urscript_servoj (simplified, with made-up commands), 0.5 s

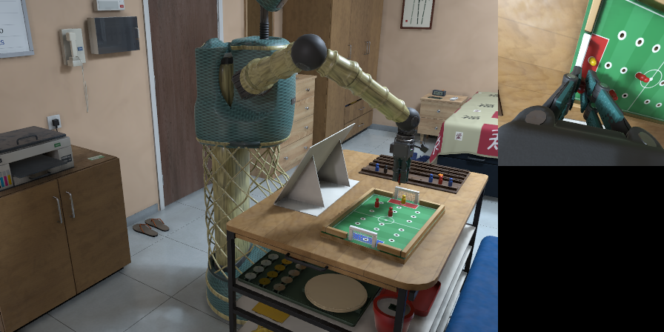R joints 120 44 38 104 106 57 59, 735 -299 116, 0 0 -100, -24 -97 0, 10. Torso joints 725. Base. Camera 827 -1996 749, -37 86 -34, 92 39 -1
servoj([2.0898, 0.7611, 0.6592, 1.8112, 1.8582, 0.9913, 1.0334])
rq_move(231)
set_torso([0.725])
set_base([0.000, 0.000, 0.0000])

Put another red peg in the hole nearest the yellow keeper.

servoj([2.0373, 0.8224, 0.6255, 1.7353, 1.8388, 0.9605, 0.9263])
rq_move(255)
set_base([0.000, 0.000, 0.0004])
